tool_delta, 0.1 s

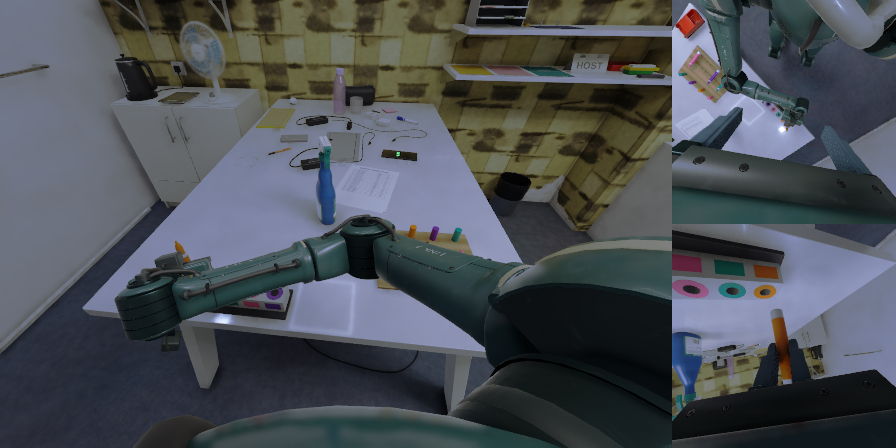R -292 404 334, -32 56 76, -93 -1 -38, 15. L -101 -58 155, 0 100 0, -87 0 -50, 110. Base. Head -30 41. Camera 555, 0 65 76, 100 0 0

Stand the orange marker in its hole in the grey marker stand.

R497492529499493497485 L500499500
